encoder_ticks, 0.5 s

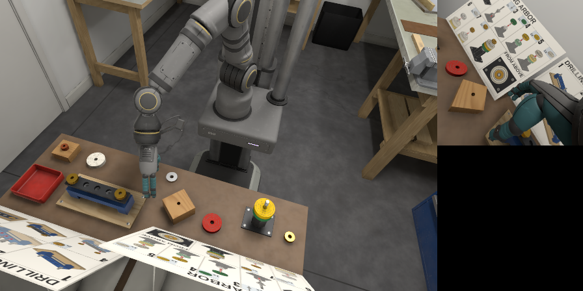R joints 20 13 -6 112 47 35 -75, 490 -119 121, 0 1 -100, 97 25 0, 68, tips 13 -1 105, 20 80 105, 6 80 105. Torso joints 490. Base. Camera 826 100 740, -63 -11 -77, -27 96 9
2279,2199,1981,3317,2581,2443,1196,68,13,-1,105,20,80,105,6,80,105,490,0,0,2048

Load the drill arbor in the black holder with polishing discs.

2362,2278,1862,3234,2626,2468,1184,68,13,-1,105,20,79,105,6,79,105,491,0,0,2048
